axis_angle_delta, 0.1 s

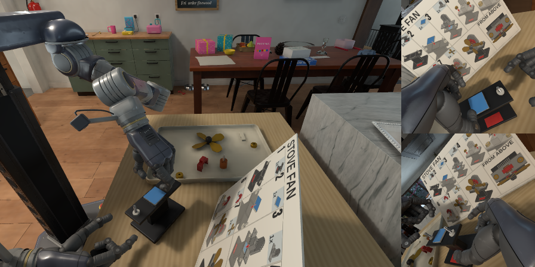R 532 -106 85, 15 97 -18, 99 -15 0, 46, tips 15 5 124, 15 88 125, 6 44 74, -10 40 66, -21 39 60. L 551 -1 129, -1 -10 -100, -99 14 0, 30, tips 16 -16 107, 16 -79 108, 6 -43 74, -10 -41 66, -21 -39 59. Base. Camera 801 -249 497, -37 74 -56, 90 45 -1

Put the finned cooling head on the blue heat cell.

right position: 0.0 0.0 -0.1; rotation: -0.98 0.06 -0.17 0.1; gripper: 4.6; thumb: 0.0 0.0 0.0; index: 0.0 0.0 0.0; middle: 0.0 0.0 0.0; ring: 0.0 0.1 0.0; little: 0.0 0.0 0.0
left position: 0.0 -0.1 1.9; gripper: 3.1; thumb: 0.0 0.0 0.1; index: 0.0 0.0 0.0; ring: 0.0 0.0 0.0; little: 0.0 0.0 0.0
